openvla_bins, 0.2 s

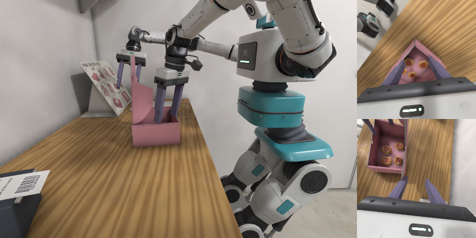R -229 -143 892, -11 97 -20, -99 -13 -10, 61. L -42 -11 700, -18 90 39, -55 24 -80, 83. Base. Camera 290, -1 -95 -30

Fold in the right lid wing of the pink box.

147 128 128 129 128 125 122 128 128 128 128 128 128 166 128 128 128
